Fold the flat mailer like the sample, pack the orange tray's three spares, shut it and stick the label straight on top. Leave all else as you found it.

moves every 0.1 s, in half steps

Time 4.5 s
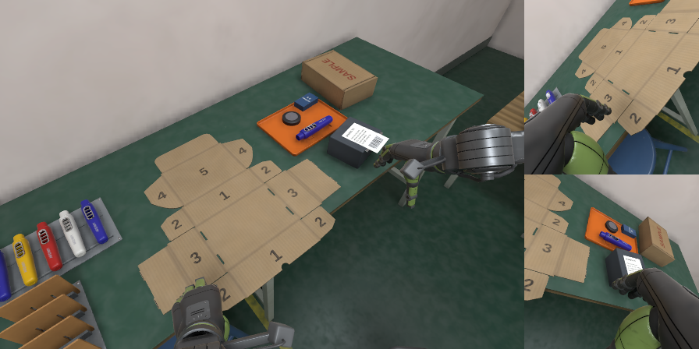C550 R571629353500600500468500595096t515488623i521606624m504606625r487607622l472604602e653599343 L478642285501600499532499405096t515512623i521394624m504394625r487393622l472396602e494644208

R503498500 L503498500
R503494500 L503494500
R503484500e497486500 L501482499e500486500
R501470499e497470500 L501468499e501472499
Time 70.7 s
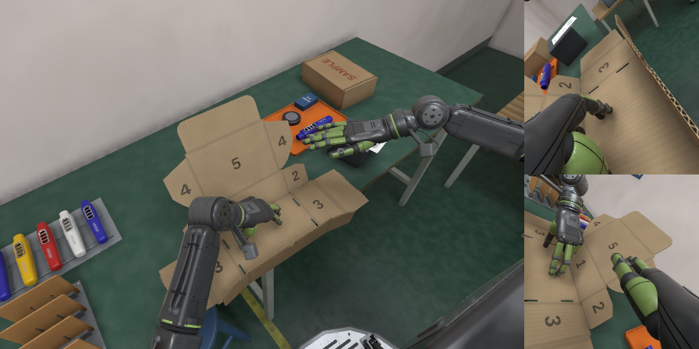C550 R546639382457590501410457504029t555604574i527643597m504654602r483642601l460623585e654615349 L496669344499600504423502436096t515510623i524394624m506393625r490460566l478461559e463636257

R485500525 L499514496
R494498503
hold
hold
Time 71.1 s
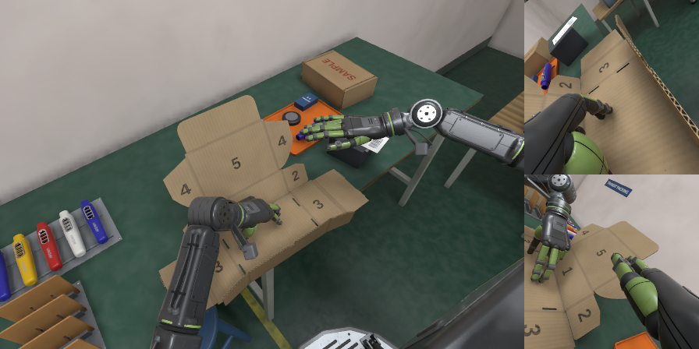C550 R543639385450587502414450502029t555604574i527643597m504654602r483642601l460623585e652618349 L496669344500600504423502436096t515510623i524394624m506393625r490460566l478461559e463636257

hold
hold
R499498496
Lm499503501
hold
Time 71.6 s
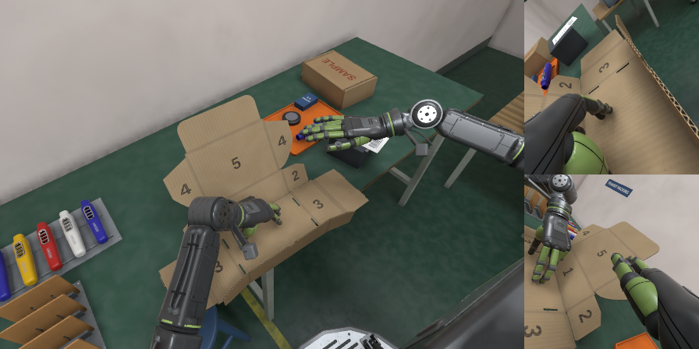C550 R543638385450587502413450502029t555604574i527643597m504654602r483642601l460623585e652618349 L496669344499600504423502436096t515510623i524394624m506393625r490460566l478461559e463636257

hold
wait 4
R519512458501498486500 L497504497
R539524418501496469500 L496494501496502504500
R548526402502496463500 L491488508497504503500t500500501
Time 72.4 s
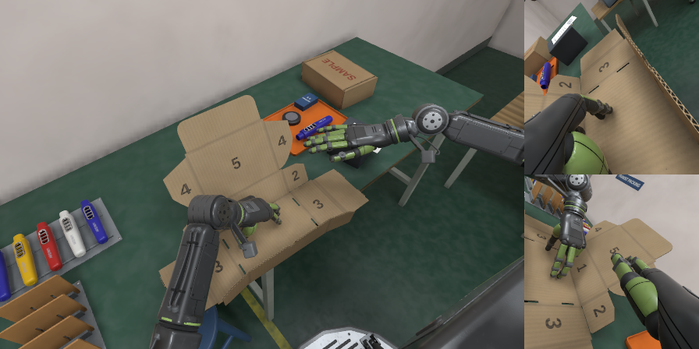C550 R548642376460592501408460501029t555604574i527643597m504654602r483642601l460623585e657614348 L495669344499600503423501437096t515508623i524394624m506394626r490460566l478461559e463635258

R545526402500494462500 L487486515499504501500t500503500m500502500
R536528402500494465500 L482490522t500504500m501499499
R523528403500496470500 L481500523500502500500m501498499
R497528402499496487500 L486508518
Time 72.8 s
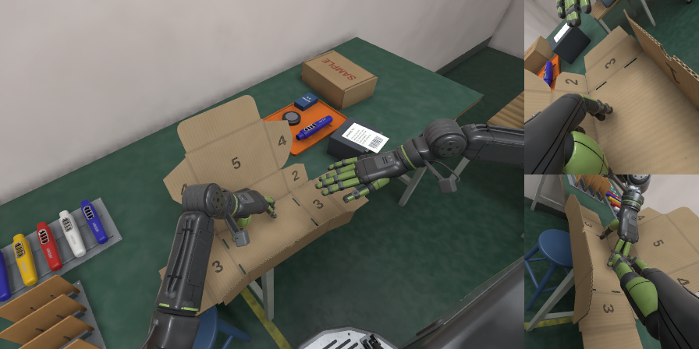C550 R557649355485599501401485497029t555604574i527643597m504654602r483642601l460623585e662609346 L492667349499600502421500438096t515512623i524394624m506395626r490460566l478461559e463633263

R473526403498496507500 L492514510
R458526400498496518500 L496516501m500499500
R451530402499498520500 L497518497
R449536403500504521500 L497522497
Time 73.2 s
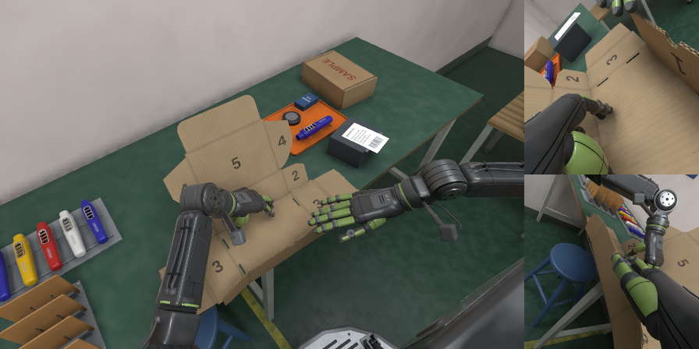C550 R550654336478597499403478495029t555604574i527643597m504654602r483642601l460623585e658621342 L491669350499600504421502439096t515512623i524394624m507394625r490460566l478461559e464633264

R452540409502514523500 L499524499
R460544420500528521500 L500522497496500504500m498499501
R466546433502540520500 L499522496
R470544446504550513500
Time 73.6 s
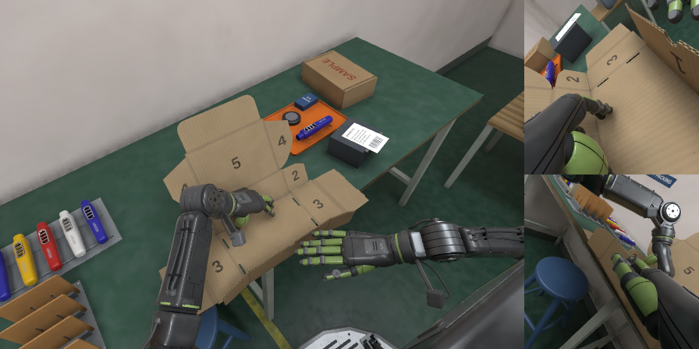C550 R539664316461592505409461513029t555604574i527643597m504654602r483642601l460623585e654643316 L491669351500600505421503439096t515513623i524394624m507395624r490460566l478461559e464633264

R471542456504556504500 Lm497498502
R479530474503542500500 Lt500498501m497497502
R490514492503520497500
hold
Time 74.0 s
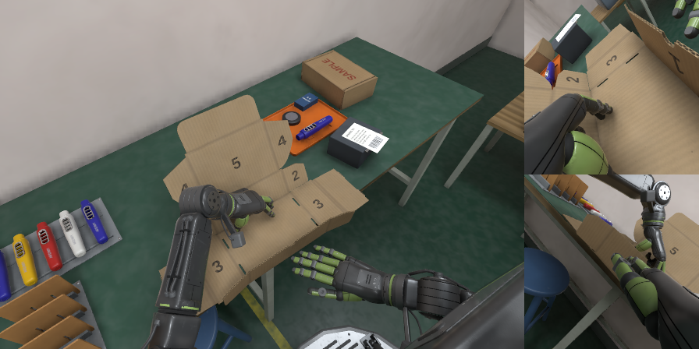C550 R534671310462591518418458538029t555604574i527643597m504654602r483642601l460623585e647651284 L491669350500600505421503439096t514512623i524394624m506394625r490460566l478461559e464633264

hold
hold
hold
hold
R501500507 Lm497497500
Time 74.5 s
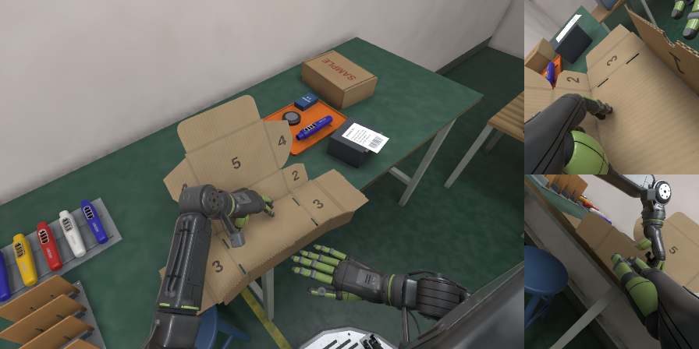C550 R534671310463591519418459539029t555604574i527643597m504654602r483642601l460623585e647651284 L491669350500600505421503439096t515512623i524394624m507394626r490460566l478461559e464633264

hold
Lm497496500
hold
hold
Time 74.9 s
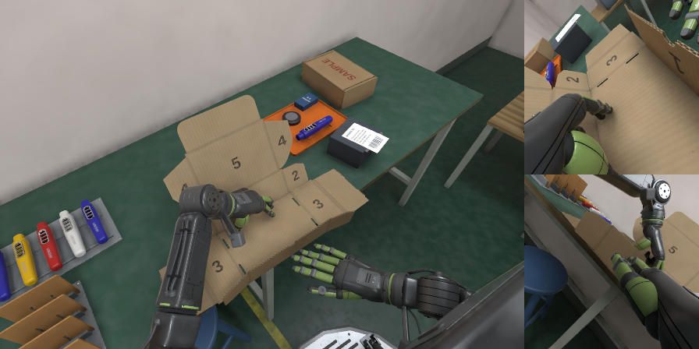C550 R535671311463591519418459539029t555604574i527643597m504654602r483642601l460623585e647651284 L491669350500600505421503439096t515512623i524394624m507394625r490460566l478461559e464633264

R491490517497500497500 Lt501500500m497496501
R482482530497500494500
R477480537495500491500 Lm497496501
R477482534494502487500
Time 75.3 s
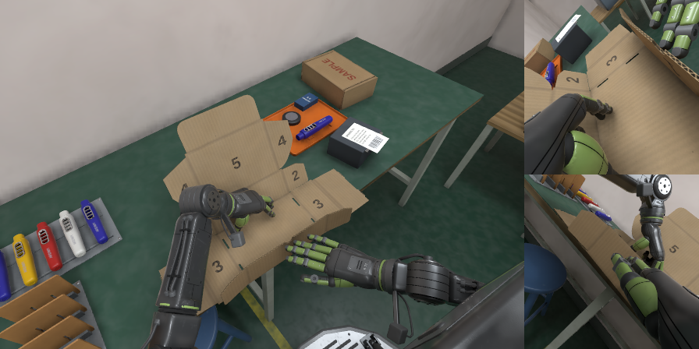C550 R531668316468593516416464540029t555604574i527643597m504654602r483642601l460623585e641654290 L491669350500600505421503439096t515512623i524394624m506394625r490460566l478461559e464633264

R477486534492506485500
R476492533491508481500r499503495
R473498533487508477500r498504494e417518543
R476500530487508477500m500501498r497504494e421512559
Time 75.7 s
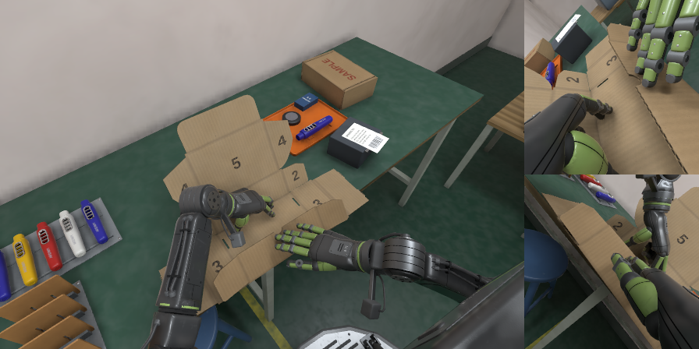C550 R527666322483598510414480547029t555604574i527643597m505653602r483642601l460623585e625659297 L491669350500600505421503439096t515512623i524394624m506393625r490460566l478461559e464633264

R486500521491506484500r498504493e450504540
R495500510m499501499r498504493
Rm499500500r498503493
Rm498499501r498503493
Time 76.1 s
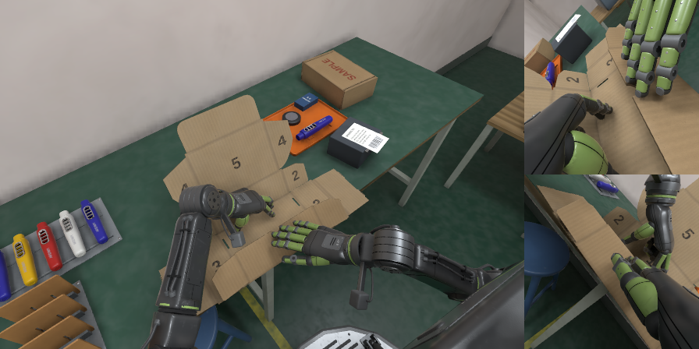C550 R526666324487599508414485548030t555604574i527643597m506654601r482645597l460623585e619659302 L491669350500600505421503439096t515512623i524394624m506393625r490460566l478461559e464633264

R500504506499500499500m498500500 Lt501500499
R495514510493502490500m498499501r501499502e481498523 Lm498498500
R491522517490504480500m498499501r501501501e466496542
R494520514491504484500e472496534 Lt501502499
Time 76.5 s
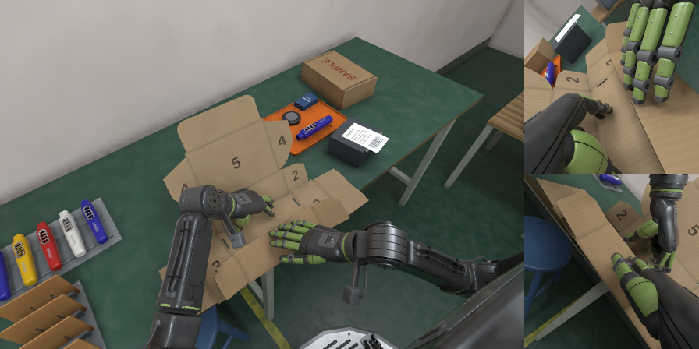C550 R525667325492600506414490549031t555604574i527643597m507657597r482646595l460623585e616659307 L491669350500600505421503439096t514512622i524394624m505393625r490460566l478461559e464634264

Rm496496504r501499502e485498513 Lt501504498m499498501
R497518511m495496505r500499502
R497518511492502488500m494496505r500498503 Lm500498501
R498518510m494496505r500498503
Rm493495506 Lt501501500
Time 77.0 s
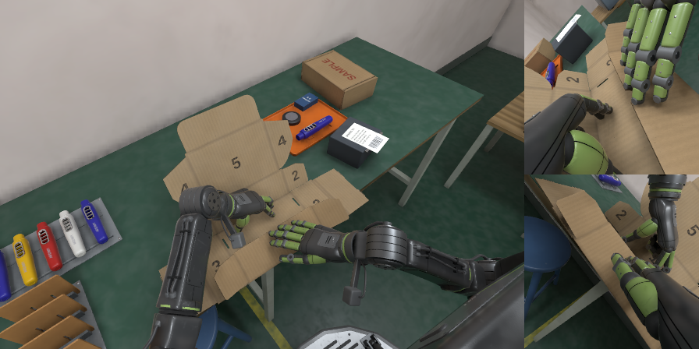C550 R525667325491599507414489549031t555604574i527643597m507657597r483646596l460623585e617658308 L491669350500600506421504439096t515515620i524394624m506393625r490460566l478461559e464634264

Rr499497503
R498524510489502485500m492494507e483498511 Lm500499501
R500530508489502483500m492494507e484496520 Lt500501500
R500534508488504481500m492493508r500497503e483496523
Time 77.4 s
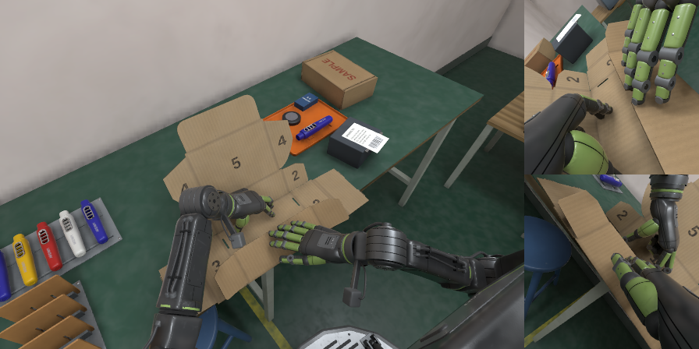C550 R525668324491599507413489549031t555604574i527643597m505658596r481647595l460623585e617658310 L491669350500600506421504439096t516516621i524394624m506393625r490460566l478461559e464634264

R501534510r501496505e481496523 Lm500499502
R499532511m493491511r501496505 Lm500500502
Rm493490512
R499530511m493489513r502494507 Lt499500500
Rm493488514r502493508 Lm500500501
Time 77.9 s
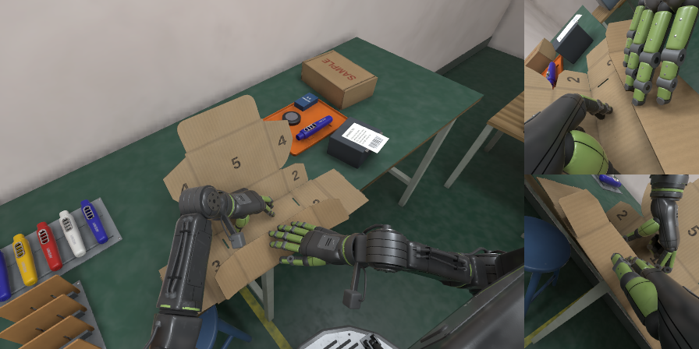C550 R525668324490599508414488549032t555604574i527643597m505658596r481647594l460623585e618658312 L491669350500600506421504439096t515516621i524394624m506393626r490460566l478461559e464634264

Rm493487515
Rm493486515r502493508
Rm492486516r503492508 Lm501500501
Rm492485516r503492509
Rm492485516
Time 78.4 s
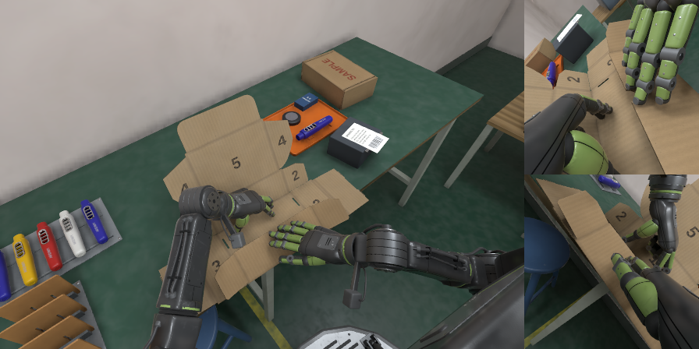C550 R524668325490599508414487549030t555604574i527643597m505655600r482645597l460623585e618658312 L491669350500600506421504439096t515516621i524394624m506393625r490460566l478461559e464634264

R501532510484504477500m492483516r503493508
Rm492485514
Rm492484515
R505538509m492486513 Lm500501501
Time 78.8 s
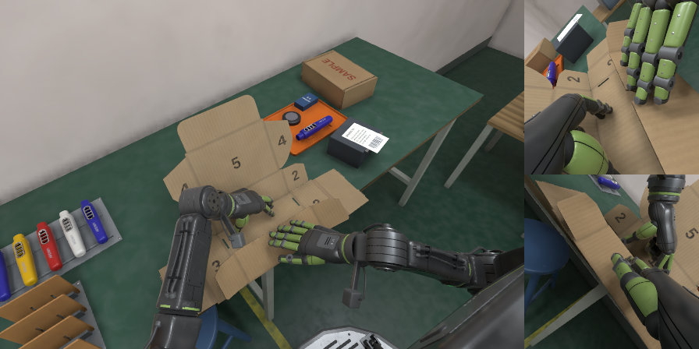C550 R524667325489599508414487549029t555604574i527643597m505653603r483643600l460623585e618658312 L491669350500600506421504439096t515516621i524394624m507393625r490460566l478461559e464634264

R505532509485504481500m492486512r502497504 Lt499499500
R507528507487504482500m492487511r501497503
R505526509m493488510r501496504
Rm493489509r500498502
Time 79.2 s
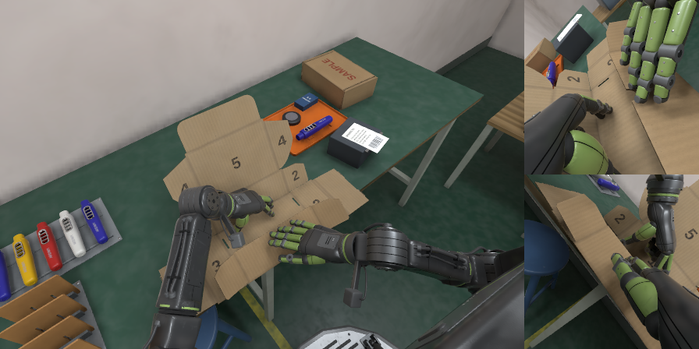C550 R524667325489599508414486548029t555604574i527643597m504652604r484641602l460623585e618658312 L491669350501600506421504439096t515516620i524394624m507393625r490460566l478461559e464634264

R507526507m493491507r500497502
Rm493492506r500498502 Lm499502501
Rm493493505r500498501
Rm493494504r499501499
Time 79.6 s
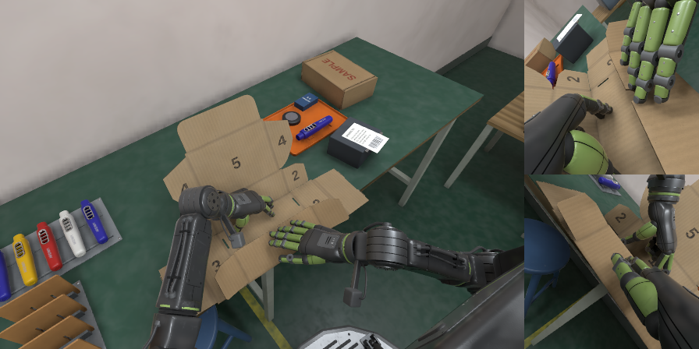C550 R524667324490599507413488548030t555604574i527643597m504655601r484642600l460623585e618658312 L491669350500600506421504439096t515516620i524394624m506393625r490460566l478461559e464634264

Rm493494504
R502524509m493492506r498500499
Rm493490509r498500500 Lm500502502
Rm494488511
Rm494490511r498498502 Lm500503502
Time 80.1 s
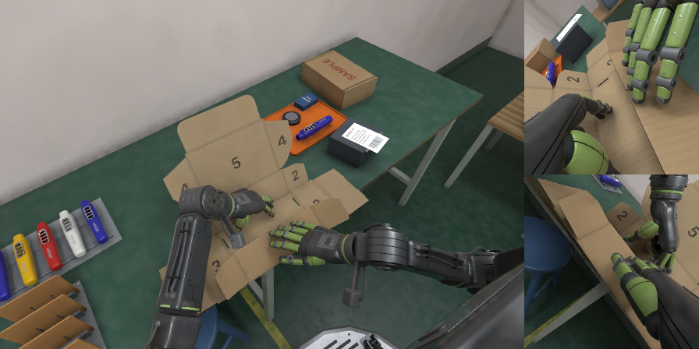C550 R525668324491599507413489549031t555604574i527643597m504656597r483645597l460623585e618658312 L491669350500600506421504439096t514516620i524394624m506393625r490460566l478461559e464634264

Rr498499501
Rm494489512
Rm494489512r498498502
Rm495488513r498498502 Lm500503502
Rm495488513
Rm495488514r498498502
Rm495487514
Rr498498503
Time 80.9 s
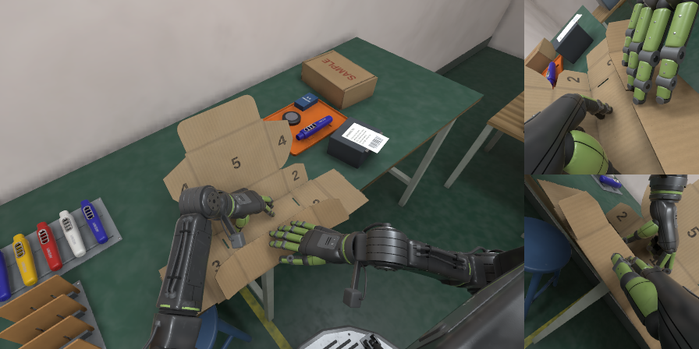C550 R525667324491599507413488549031t555604574i527643597m503656599r482644598l460623585e618658312 L491669350500600506421504439096t514516620i524394624m506393625r490460566l478461559e464634264

Rm495486514r498499502
Rm496486514
Rm496485515r498499501
Rr498500500
Rm496484515 Lm500504502
R502524509489504485500m496484515
Rm496484516r498499501
Rm496484516
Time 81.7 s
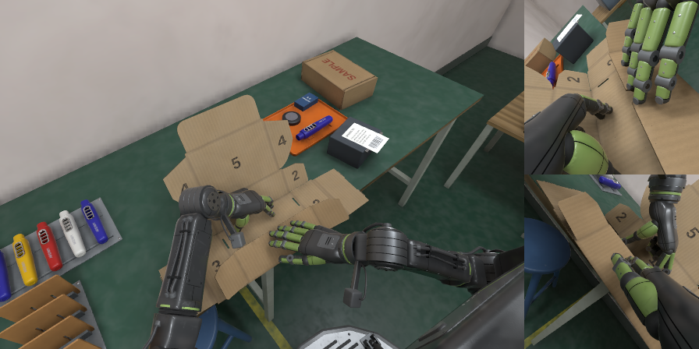C550 R524667324490599508413488548030t555604574i527643597m504655600r482644599l460623585e618658312 L491669350500600506421504439096t514516620i524394624m506393625r490460566l478461559e464634264

Rm497483516r499499500
Lt501500500
Rr499501499
Rm497482516r499501499
Rr499501499
Rm497482517
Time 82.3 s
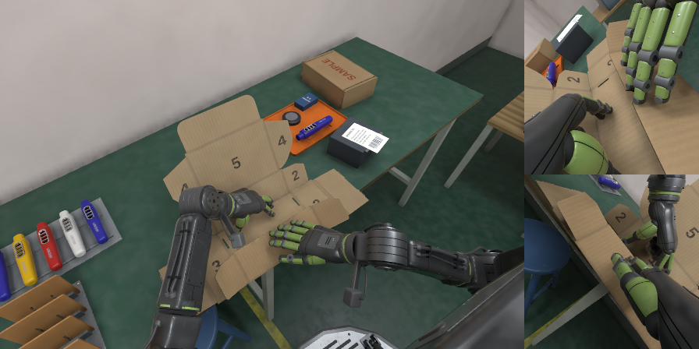C550 R524667325490599508414487549030t555604574i527643597m504655600r482644598l460623585e618658312 L491669350501600506421504439096t515516620i524394624m506394625r490460566l478461559e464634264

R504524507r499501499
R505520506m496481517
R508504500m496481517 Lt499500500
R515486492489502485500
R520472487488500484500m496483515r501500500e468496518
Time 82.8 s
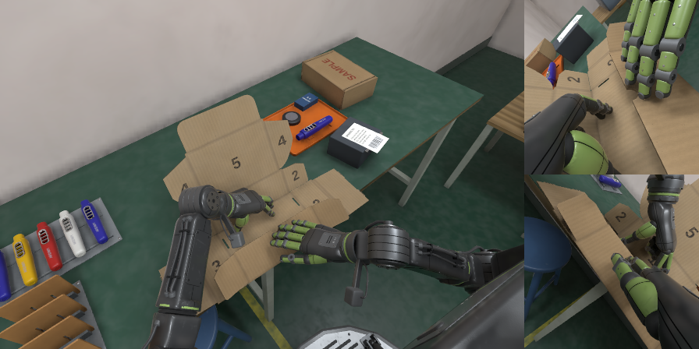C550 R525666324492599506413490549027t555604574i527643597m504650606r481645597l460623585e617658312 L491669351501600506421504439096t515516620i524394624m507394625r490460566l478461559e464634264

R522460483487496480500m498487510e455486546
R521452481487494477500e442480555
R519452482487496477500m500498501e437482544
R515458487488500481500m502511492e444476548
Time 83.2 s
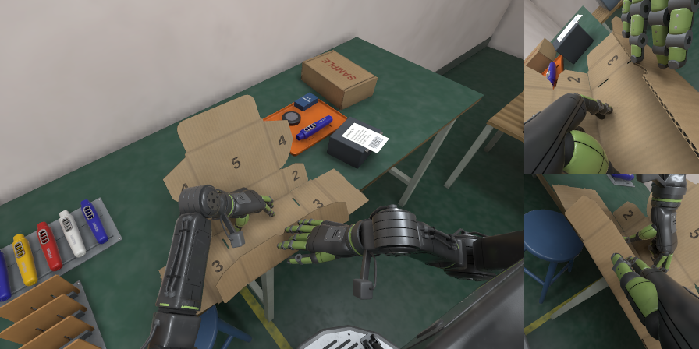C550 R531656319506600498411506546019t555604574i527643597m501634619r483645597l460623585e607654322 L491669351501600506421504439096t515516620i524394624m507394625r490460566l478461559e464634263

R505462490491502487500m503515489e457454586 Lm498503502
R502466496493504490500m503513489e467412636
R515468513494506487500m501507493e485396638
R527464535492504485500m501505494e505410604
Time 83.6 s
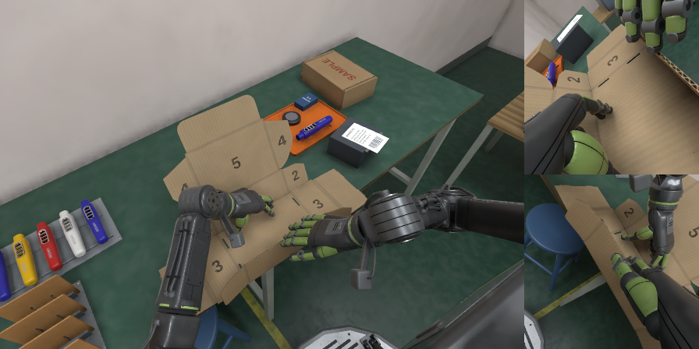C550 R532649317514599494413515547027t555604574i527643597m504648608r482645597l460623585e600638346 L491669351501600506421504439096t514516620i524394624m507394625r490460566l478461559e464634263

R540466558492492491500m500505495e551414586
R553474584497480497500e608400583
R563482602499478501500m500501499e643404559
R565490606498480504500m500501499e648432519 Lt500499500
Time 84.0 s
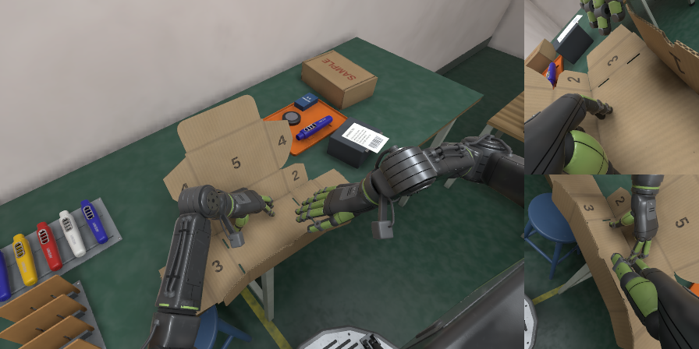C550 R544642334520598493410521537029t555604574i527643597m504654602r482645597l460623585e619618362 L491669351501600506421504439096t514516620i524394624m507394625r490460566l478461559e464634263

R560494607500482506500m500501498e629462490 Lm498503502
R555494607503482506500m500500499e609470479 L499520496
R534496602503482519500m500499501 L499518496t500498503
R508496598507484537500m500499500 L499516496t501497503m498502502
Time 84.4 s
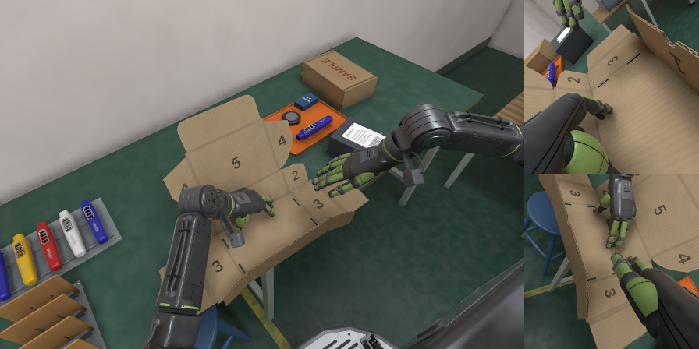C550 R554641354516599496405516526029t555604574i527643597m504652604r482645597l460623585e644611358 L491669351501600506421504439096t514516620i524394624m507394626r490460566l478461559e464634263

R487496593509484551500m500499500 L499514496t501497502
R471494589510484561500 Lt501496502
R462496586510484564500m500504495 Lm498502501
R461498582510486561500 Lt500497501
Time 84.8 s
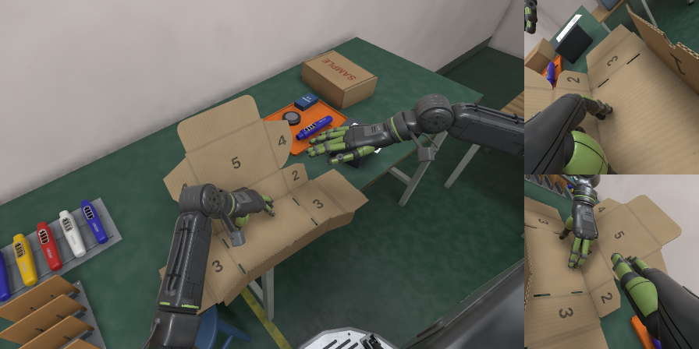C550 R548639377470595502405470512027t555604574i527643597m504648608r482645597l460623585e655611351 L491669351500600505421503439096t515513623i524394624m506394626r490460566l478461559e464634264

R467498568509490549500e482550484 Lt500497501m498502500
R483500535506496524500e485536489
R493500507m500499500
Rm500503496
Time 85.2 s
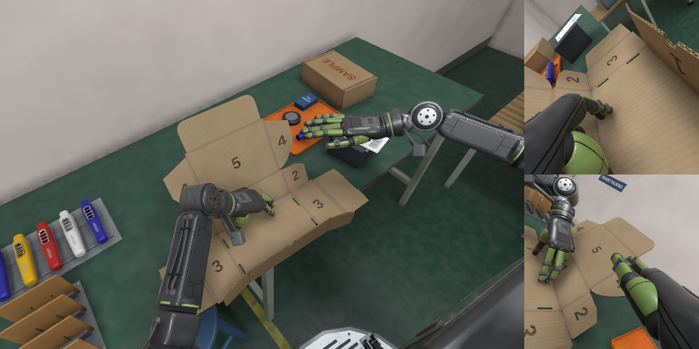C550 R543639386450586504414450507028t555604574i527643597m504650606r482645597l460623585e653618349 L491669351500600505421503439096t515513623i524394624m506394625r490460566l478461559e464633264

Lt501497501
Lm498502501
Lt501496501
R499500496 Lm498501502
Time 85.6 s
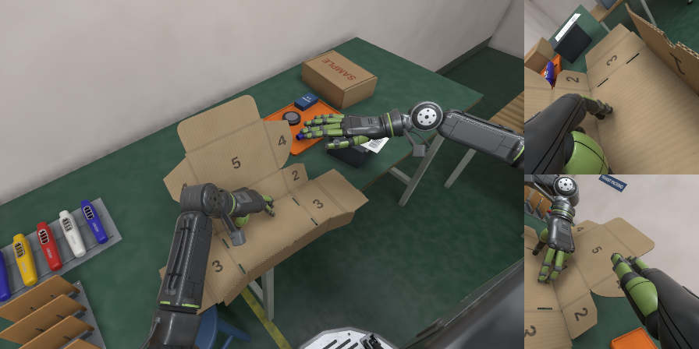C550 R543638386450586505414450507028t555604574i527643597m504650606r482645597l460623585e653618349 L491669351500600505421503439096t515513623i524394624m506394625r490460566l478461559e464633264

hold
hold
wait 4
Rt501499501i499498503
Rt502492506i494481518m499484511r500493507l500499502 Lt500498501m498501501
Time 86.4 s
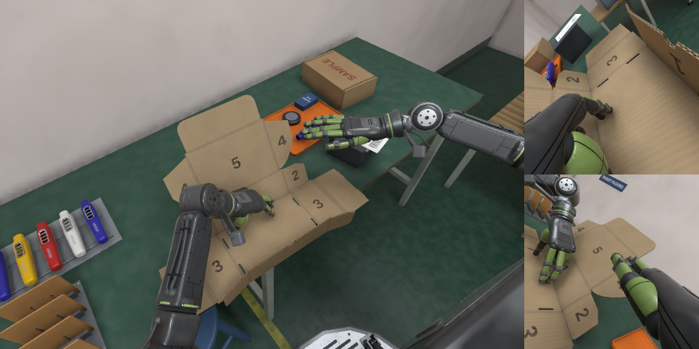C550 R543639386450586505414450507028t555604574i527643597m504650606r482645597l460623585e653618349 L491669351500600505421503439096t515512623i524394624m506394626r490460566l478461559e464633264

Rt499480512i490449530m499435519r502461522l502481515
Rt489466512i491420525m501401491r505414510l509444518
Rt475457504i496428511m503416455r507406467l516421489
Rt471461496i500455499m500458451r506438448l514437461
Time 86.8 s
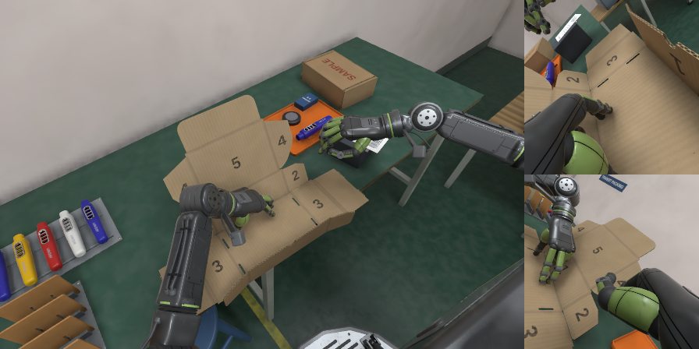C550 R543639386450586505414450507000t548579587i517580629m506566615r486580618l465585604e653618349 L491669351500600505421503439096t515511623i524394624m506394625r490460566l478461559e464633264

Ri500485497m501491473r503480459l512472459 Lt501499500
Rt489489496i500498499m501499492
Rt496496498i500496499r500500496l501500493
Rt498498499i500496499r500500498 L502510493
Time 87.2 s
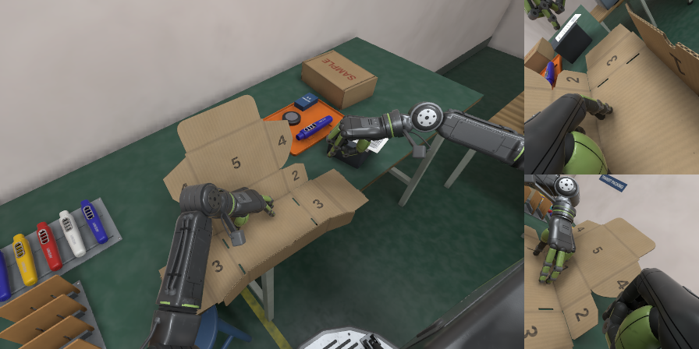C550 R543639386450586505414450507000t524546582i517552626m506544575r490540568l478538561e653618349 L491669351500600505421503439096t515512623i524394624m506394625r490460566l478461559e464633264

Rt498498499 L509498489494496503500m499501500
Ri500498499 L524490476t501499500
Rt499499498 L540486458497494503500t500501500m501500500
Rt499500499 L549488441500494503500m501499500
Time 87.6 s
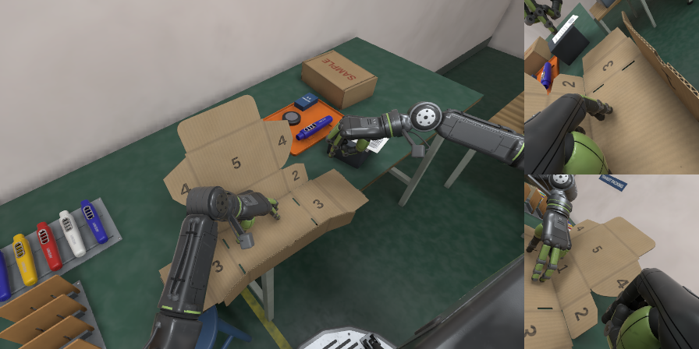C550 R543639386450587504414450507000t522544581i517548624m506544574r490540566l478538559e653618349 L496668346499600502422500437096t516511623i524394624m505395626r490460566l478461559e463635260

Ri500499500 L555494433500494500500
Ri500500501 L554498437500494500500
Ri500499500 L543500447500496500500
R499498499 L534500458
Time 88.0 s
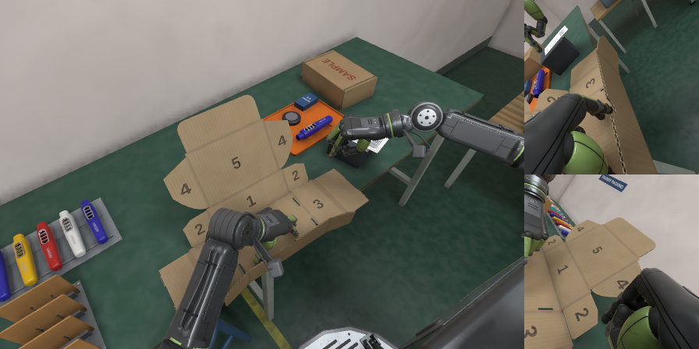C550 R543639386450586504414450507000t521544580i517548624m506544574r490540566l478538559e653618349 L507667333498600503425500434096t515512623i524394624m506394626r490460566l478461559e463638250

L526500466499498499500e509512478
L521500473
L518500475
L514500479
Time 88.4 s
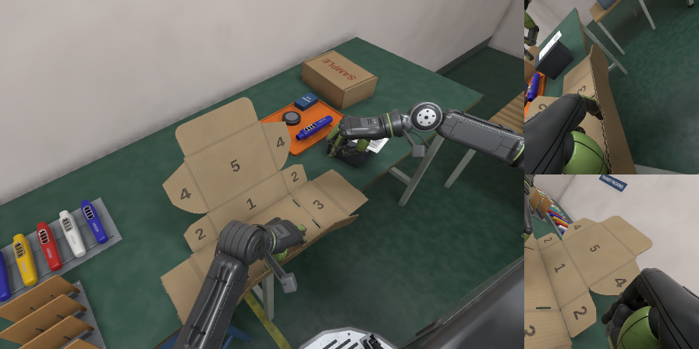C550 R543639386450587504414450507000t521544580i517547624m506544574r490540566l478538559e653618349 L512667327498600502426500433096t514512623i524394624m506394626r490460566l478461559e465640246

L509500483500498500500
L499498496t502501500
L484496515
L466496534
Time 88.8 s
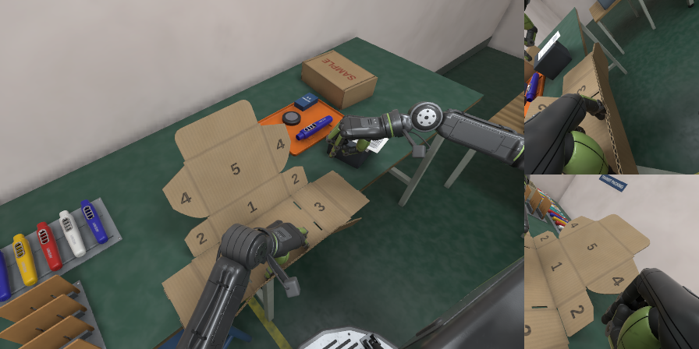C550 R543639386450586504414450507000t521544580i517547624m506544574r490540566l478538559e653618349 L512667326498600502426500433096t515512623i524394624m506394626r490460566l478461559e464640246

L450494549500502500500
L442496555500504500500t499500500
L444500554500504500500
L454510542
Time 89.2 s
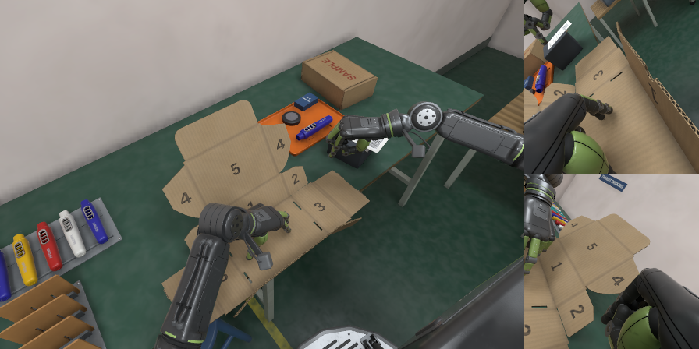C550 R543639386450587504414450507000t521544580i517547624m506544574r490540566l478538559e653618349 L500667338498600501425500434096t515513623i524394624m506394626r490460566l478461559e463636254

L472520526
L488520511
L493516501501500501500m499499500
hold
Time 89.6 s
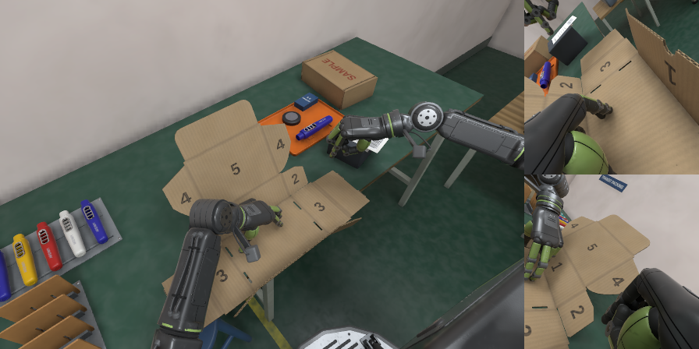C550 R543638386450586505414450507000t521544580i517547624m506544574r490540566l478538559e653618349 L496669342500600504424502435096t515513623i524394624m508394625r490460566l478461559e463636256

hold
Lt500499500m497500501
Re493518493
Re487536485
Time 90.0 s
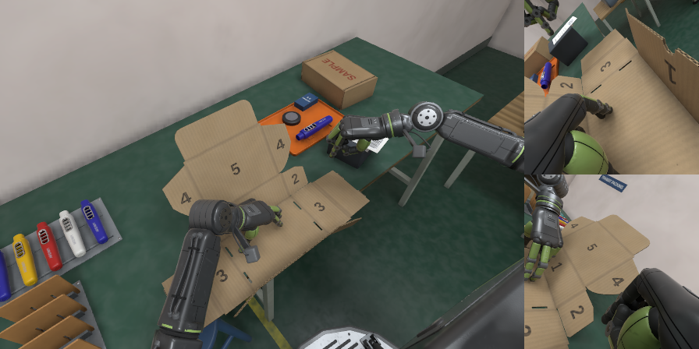C550 R543638386450586504414450507000t521544580i517547624m506544574r490540566l478538559e653619348 L496669342500600504424503435096t516513623i524394624m507393625r490460566l478461559e463636256

R499500499e480546481 Lm497500501
Re475548479
Re471548477 Lm497501502
Re471542480 Lt499499501
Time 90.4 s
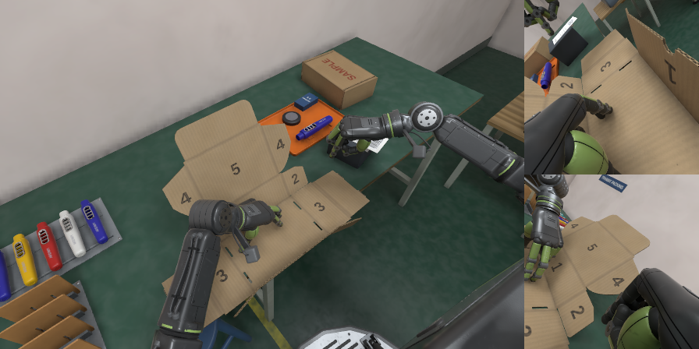C550 R543638386450586505414450507000t521544580i517547624m506544574r490540566l478538559e647629344 L496669342500600504424503435096t516512623i524394624m507393625r490460566l478461559e463636256

Lm496501501
hold
hold
R495504507499500499500 Lt499498500
